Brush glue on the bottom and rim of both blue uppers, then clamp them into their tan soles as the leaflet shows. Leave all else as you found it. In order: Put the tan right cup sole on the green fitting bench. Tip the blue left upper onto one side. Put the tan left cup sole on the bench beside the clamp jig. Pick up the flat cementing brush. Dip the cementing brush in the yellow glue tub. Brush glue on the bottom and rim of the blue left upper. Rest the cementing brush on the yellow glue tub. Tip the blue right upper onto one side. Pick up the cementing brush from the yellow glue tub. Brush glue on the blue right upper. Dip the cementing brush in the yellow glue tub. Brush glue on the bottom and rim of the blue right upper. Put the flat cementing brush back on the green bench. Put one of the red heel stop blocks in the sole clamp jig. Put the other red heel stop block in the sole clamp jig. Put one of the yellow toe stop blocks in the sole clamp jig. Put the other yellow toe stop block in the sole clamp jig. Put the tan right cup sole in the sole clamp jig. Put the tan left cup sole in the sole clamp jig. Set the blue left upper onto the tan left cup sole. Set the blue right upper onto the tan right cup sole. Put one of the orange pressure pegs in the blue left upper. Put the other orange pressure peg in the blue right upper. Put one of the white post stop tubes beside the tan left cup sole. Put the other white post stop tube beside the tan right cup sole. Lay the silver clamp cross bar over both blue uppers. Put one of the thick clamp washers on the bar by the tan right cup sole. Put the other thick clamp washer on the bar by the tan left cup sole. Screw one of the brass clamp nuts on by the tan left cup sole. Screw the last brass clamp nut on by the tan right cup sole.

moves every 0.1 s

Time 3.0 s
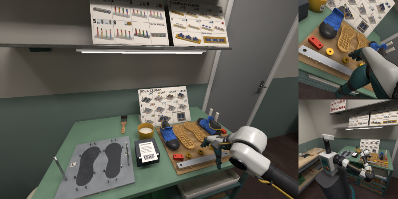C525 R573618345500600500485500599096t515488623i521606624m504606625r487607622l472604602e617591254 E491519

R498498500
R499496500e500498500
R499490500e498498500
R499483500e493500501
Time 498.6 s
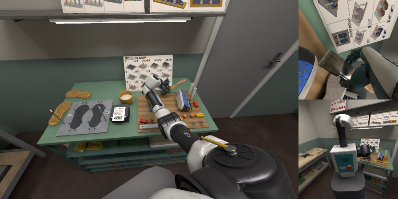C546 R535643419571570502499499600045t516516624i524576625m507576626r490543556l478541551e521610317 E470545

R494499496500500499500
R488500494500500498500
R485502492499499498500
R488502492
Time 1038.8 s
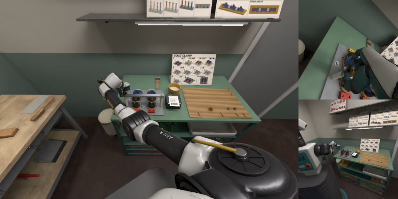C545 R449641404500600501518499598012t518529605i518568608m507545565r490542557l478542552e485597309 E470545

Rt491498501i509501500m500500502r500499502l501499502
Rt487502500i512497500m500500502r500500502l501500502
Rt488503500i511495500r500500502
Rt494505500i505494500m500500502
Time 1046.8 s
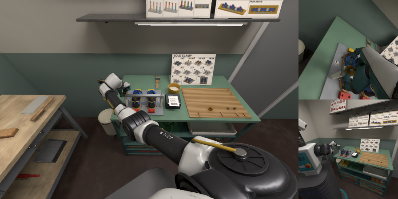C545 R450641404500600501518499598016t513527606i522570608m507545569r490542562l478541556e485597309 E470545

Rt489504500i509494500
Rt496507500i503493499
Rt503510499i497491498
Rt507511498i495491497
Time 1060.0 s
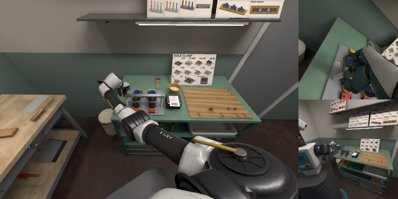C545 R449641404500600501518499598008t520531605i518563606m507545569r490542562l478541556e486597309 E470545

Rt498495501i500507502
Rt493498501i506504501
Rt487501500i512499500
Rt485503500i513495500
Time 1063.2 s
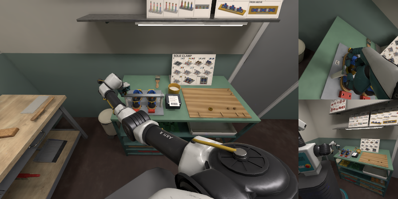C545 R449641404500600501518499598005t509532607i525559606m507545569r490542562l478541556e485597310 E470545

Rt508505496i495499499
Rt505504496i495500499
Rt504503497i496500500
Rt504502498
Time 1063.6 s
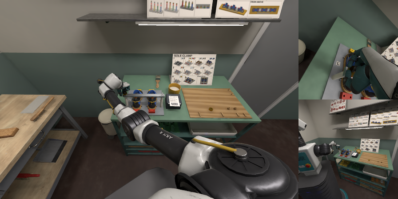C545 R449641404500600501518499598000t518537603i520558605m507545569r490542562l478541556e486597309 E470545

Rt501492503i498508503
Rt501491503i498511503
Rt500491502i498512502
Rt497495500i501507501
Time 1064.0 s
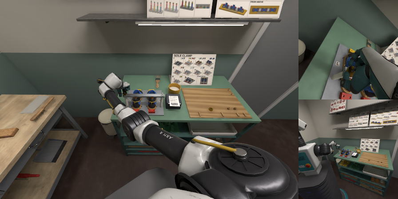C545 R450641404501600501518499598013t520529606i518568608m507545569r490542562l478541556e486597309 E470545

Rt491498500i507502500
Rt486501500i512497500
Rt486503500i512495500
Rt492505500i507494500
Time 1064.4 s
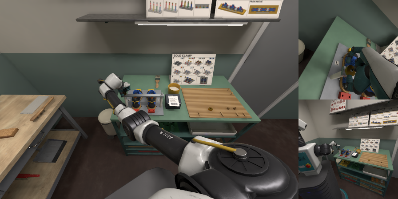C545 R449641404500600501518499598014t507527606i529568608m507545569r490542562l478541556e485597309 E470545

Rt499508499i500492499
Rt505511498i496491497
Rt506511497i494491497
Rt507509498i496495498
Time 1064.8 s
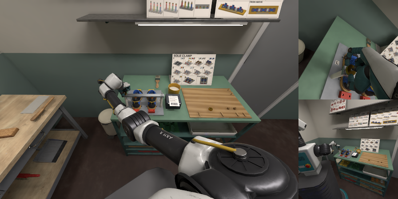C545 R450641404501600501518499598005t506531606i527557605m507545569r490542562l478541556e485597310 E470545

Rt506507498i497499500
Rt507506497i497499499
Rt507506497i496499499
Rt508505496i496499499
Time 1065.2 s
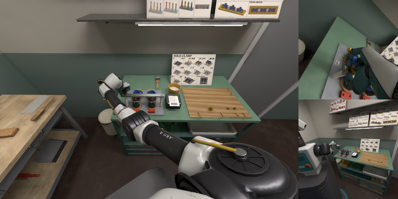C545 R449641404500600501518499598004t512533607i524559606m507545569r490542562l478541556e485597310 E470545

Rt506504496i495499499
Rt505504497
Rt504503497i497500500
hold
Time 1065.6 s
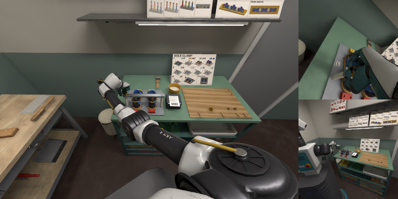C545 R449641404500600501518499598000t519537603i520558605m507545569r490542562l478541556e486597309 E470545

Rt501491502i498510502
Rt500489503i498512503
Rt498491502i498511502
Rt493496501i504505501
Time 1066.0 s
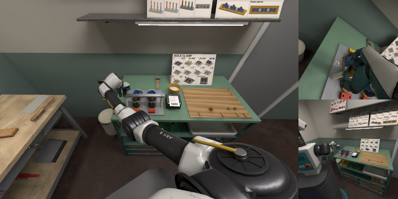C545 R450641404501600501518499598014t520528605i517569608m507545569r490542562l478541556e486597309 E470545

Rt488500500i510499500
Rt485502500i513496500
Rt489504500i509494500
Rt496507500i503493499
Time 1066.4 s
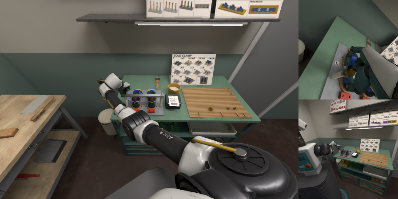C545 R449641404500600501518499598013t504528606i530566608m507545569r490542562l478541556e485597309 E470545

Rt503510499i497492498
Rt507511498i495491497
Rt508509498i496494498
Ri497497499
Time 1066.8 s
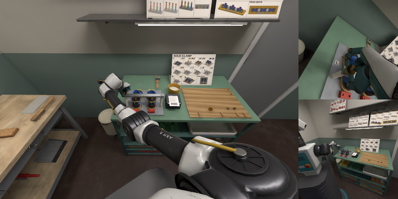C545 R449641404500600501518499598005t506532607i527558606m507545569r490542562l478541556e485597310 E470545

Rt507507497i497499499
Rt507506497i496499499
Rt508506496i496499498
Rt508505495i495499498
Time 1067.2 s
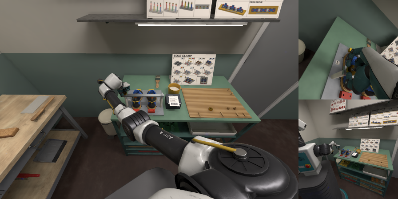C545 R449641404500600501518499598004t513533606i524559606m507545569r490542562l478541556e485597310 E470545

Rt506504496i496499499
Rt504503497i496500500
Rt503502499
Rt500492503i497508503
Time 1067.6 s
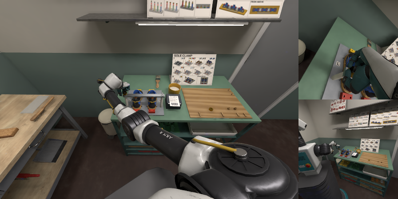C545 R449641404500600501518499598000t520537603i519559605m507545569r490542562l478541556e486597309 E470545

Rt500490503i498511503
Ri498511502
Rt496495500i502507501
Rt490499500i508501500
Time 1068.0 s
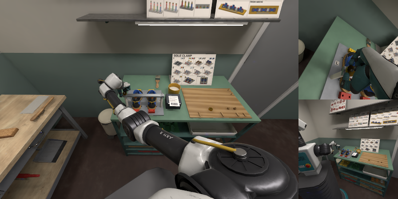C545 R450641404501600501518499598015t519527606i517570608m507545569r490542562l478541556e486597309 E470545

R499499499t486502500i513497500
Rt487503500i512495500
Rt493505500i506494500
Rt500508499i499492499
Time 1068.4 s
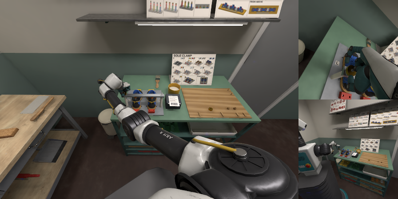C545 R449641404500600501518499598012t504528606i532565608m507545569r490542562l478541556e486597310 E470545

Rt505511498i494490497
Rt507510498
Rt507509498
Rt507507497i498499499
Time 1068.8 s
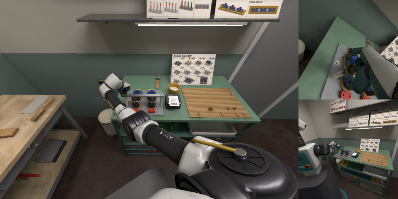C545 R449641404500600501518499598005t507531607i527557606m507545569r490542562l478541556e485597310 E470545

Rt507507497i497499499
Rt507506496i496500499
Rt506505496i495500499
Rt505504496i495500499
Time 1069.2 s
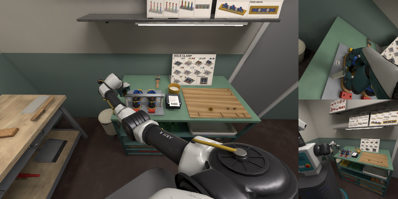C545 R449642404500600501518499598003t515534606i523558605m507545569r490542562l478541556e486597310 E470545

Rt504503497i496500500
Rt504502498
Rt501493503i498507503
Rt501491503i498510503
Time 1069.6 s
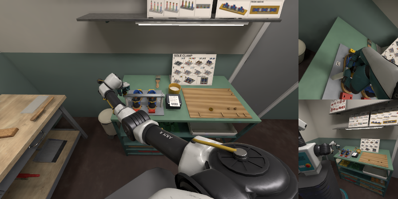C545 R449641404500600501518499598002t520535604i519559605m507545569r490542562l478541556e486597309 E470545

Rt500491502i498512503
Rt498495500i500507501
Rt492498500i505503500
Rt487501500i511498500
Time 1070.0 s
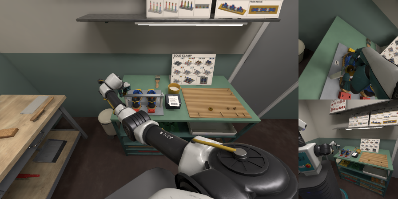C545 R450641404500600501518499598016t517527606i519570608m507545569r490542562l478541556e485597309 E470545

Rt485503500i513495500
Rt490504500i508494500
Rt498507499i502493499
Rt504510498i496491497
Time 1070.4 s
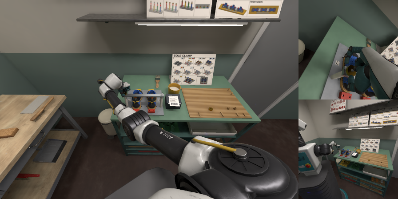C545 R449641404500600501518499598011t503529606i531564608m507545569r490542562l478541556e486597310 E470545

Rt507512497i495491497
Rt507509498i496495498
Rt506508498i497498500
Rt507506497i497499499
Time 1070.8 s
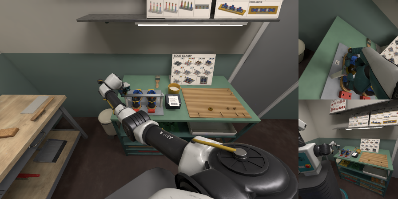C545 R449641404500600501518499598005t508532607i527558606m507545569r490542562l478541556e485597310 E470545

Rt506506497i496500499
Rt508506496i496500499
Rt506504496i496500499
Rt505504497i496500500
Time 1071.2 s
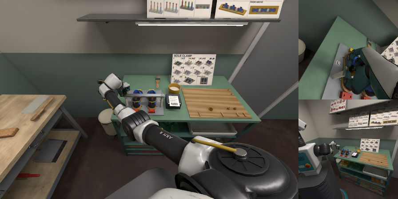C545 R449642404500600501518499598003t516534606i522558605m507545569r490542562l478541556e486597310 E470545

Rt504503497
Ri498500500
Rt500492502i497509502
Rt500490502i497512502
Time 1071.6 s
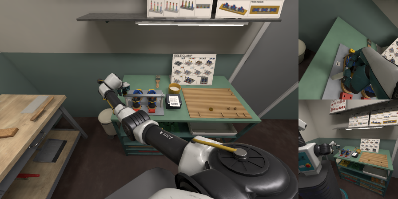C545 R449641404500600501518499598002t520536603i519560606m507545569r490542562l478541556e486597309 E470545

Rt499491502
Rt495496501i503505501
Rt489499501i510500501
Rt485502500i513496500
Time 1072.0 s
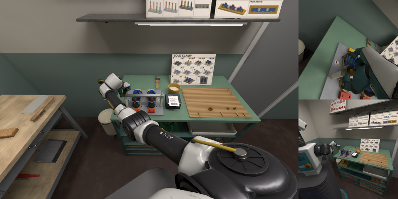C545 R450641404500600501518499598015t514527606i521570608m507545569r490542562l478541556e485597309 E470545

Rt488504500i510495500
Rt495506499i504494499
Rt502509499i498492499
Rt506511498i495490498
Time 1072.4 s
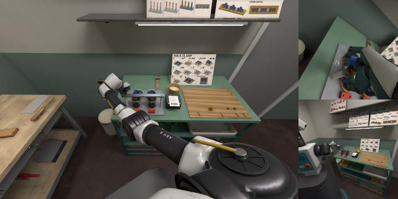C545 R449641404500600501518499598009t504530606i530563607m507545569r490542562l478541556e486597310 E470545

Rt507509498i495493498
hold
Rt506507497
Rt506506497i497500499
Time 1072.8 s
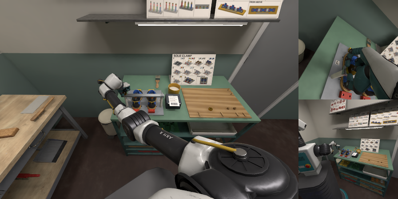C545 R449641404500600501518499598005t508532607i526558607m507545569r490542562l478541556e485597310 E470545

Rt507506496i496500498
Rt508505495i495500498
Rt505504497i495500499
Rt505503497
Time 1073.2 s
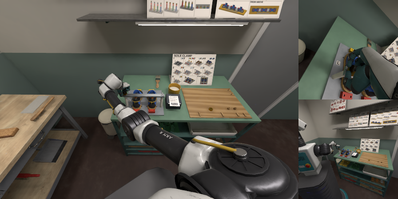C545 R449642404500600501518499598002t517535604i521559605m507545569r490542562l478541556e486597309 E470545

hold
Rt501492502i498507503
Rt500491503i498510503
Rt500491502i498511502
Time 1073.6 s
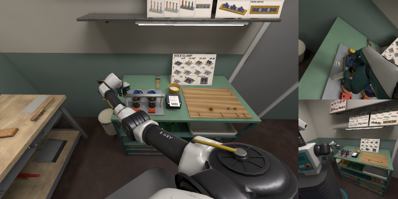C545 R449641404500600501518499598008t520531605i519563607m507545569r490542562l478541556e486597309 E470545

Rt497495501i500507501
Rt491498500i506502500
Rt486501500i512498500
Rt486503500i513495500
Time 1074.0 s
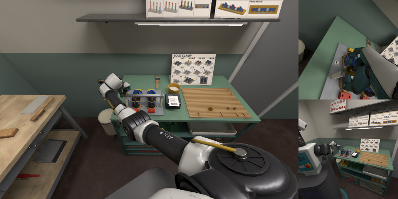C545 R449641404500600501518499598016t511527606i524569608m507545569r490542562l478541556e485597309 E470545

Rt492505500i507494500
Rt499508499i500492499
Rt505511498i495491497
Rt506512497i495491497
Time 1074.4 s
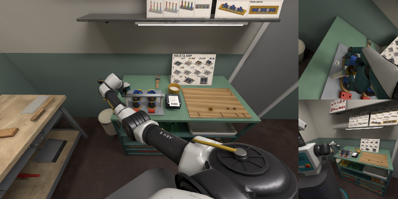C545 R449641404500600501518499598007t505530606i529560607m507545569r490542562l478541556e486597310 E470545

Rt507509498i497495498
Ri498499500
Rt507506497i497500499
Rt507506496i496500499
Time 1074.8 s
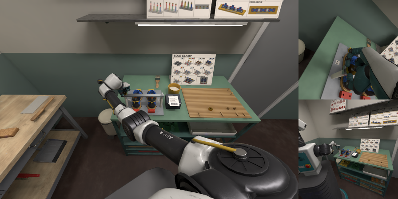C545 R449641404500600501518499598004t509532608i526558606m507545569r490542562l478541556e485597310 E470545

Rt508505495i496500499
Rt505504496i495500499
Rt505503497i496500500
Ri497500500
